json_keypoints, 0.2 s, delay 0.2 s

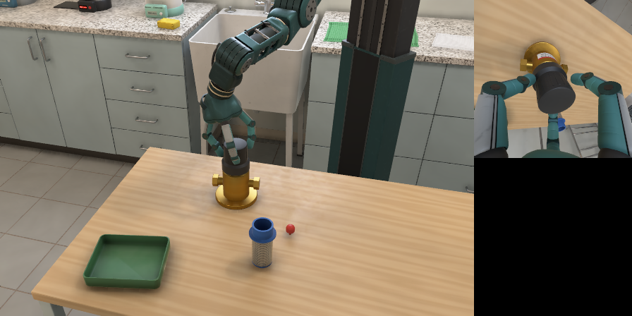R 606 179 1001, -13 25 -96, -46 84 28, 67, tips 0 -41 152, 36 21 152, -36 21 152. Base. Camera 1135 947 1603, -48 -68 -55, -81 58 -1
{"arm": {"points": [622.0, 149.3, 1116.2, 626.0, 142.4, 988.9, 586.0, 215.2, 1013.1], "thumb": [0.0, -41.3, 152.2], "index": [36.5, 21.1, 152.3], "middle": [-35.7, 20.6, 152.1]}, "base": [0.0, 0.0, 0.000]}

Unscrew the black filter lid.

{"arm": {"points": [592.1, 148.3, 1116.1, 588.5, 140.6, 988.7, 621.4, 217.9, 1013.1], "thumb": [0.0, -41.2, 151.8], "index": [36.9, 21.0, 152.3], "middle": [-36.0, 21.0, 152.1]}}
